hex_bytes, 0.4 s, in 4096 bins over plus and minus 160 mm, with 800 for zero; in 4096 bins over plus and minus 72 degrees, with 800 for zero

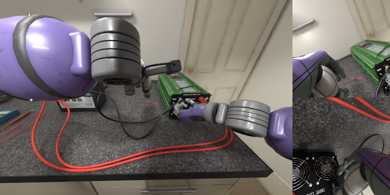R 166 234 372, -2 -1 100, -70 71 -1, 25, tips 15 26 124, 23 67 125, 6 67 125, -10 40 66. L 4 149 322, 18 90 39, 4 39 -92, 24, tips 15 -28 124, 24 -66 125, 6 -67 126, -10 -40 66. Base. Head 0 29. Camera 350, 0 48 88, 100 0 0

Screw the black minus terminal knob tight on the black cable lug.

7FE8038057F97FC35DBC0800800800800800800800800800800800800800800800800800800C11800800800800800800800800800800800800800800800800800
